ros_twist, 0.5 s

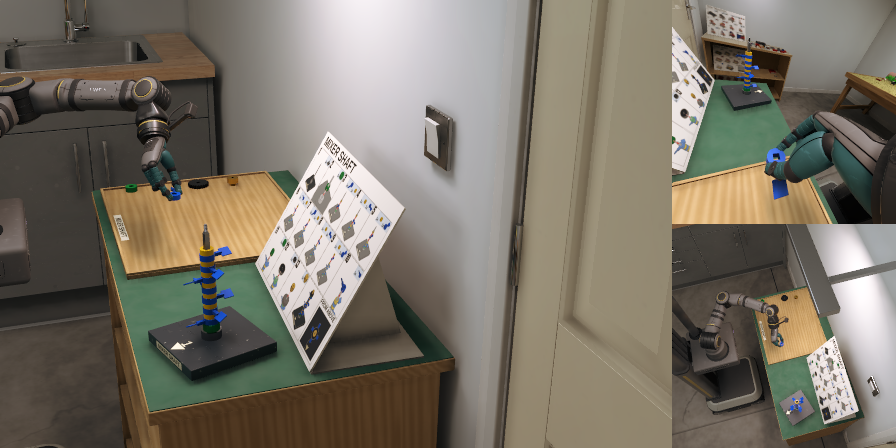R 456 -99 145, 37 -33 -87, -67 -74 0, 11, tips 13 21 105, 13 53 106, 5 37 56. Base. Camera 212 -1771 760, 30 87 -38, 94 -33 0

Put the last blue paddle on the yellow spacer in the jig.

twist: {linear: {x: -0.020, y: -0.208, z: 0.090}, angular: {x: 0.00, y: 0.00, z: 0.31}}
gripper: {position: 0.000}
thumb: {thumb_x: 0.000, thumb_y: 0.000, thumb_z: 0.000}
index: {index_x: 0.000, index_y: 0.000, index_z: 0.000}
middle: {middle_x: 0.000, middle_y: 0.000, middle_z: 0.000}
cmd_vel: {linear: {x: 0.000, y: 0.000}, angular: {z: 0.000}}
